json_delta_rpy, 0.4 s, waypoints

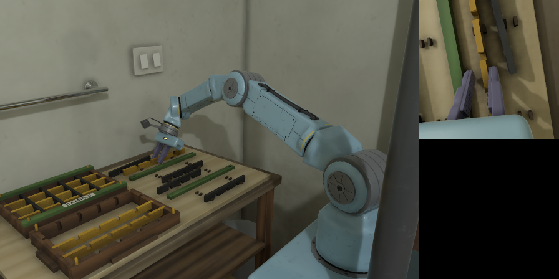R 741 -13 34, 0 61 -79, 100 1 0, 21. Base. Camera -173 700 500, 64 -69 -33, -73 -68 -1

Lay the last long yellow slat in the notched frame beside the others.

{"arm": {"position": {"x": -0.3, "y": 0.0, "z": -0.6}, "rotation": {"roll": 0.0, "pitch": 0.0, "yaw": 0.5}, "grip": 0.00}, "base": {"forward": 0.0, "left": 0.6, "turn_left": 0.0}}
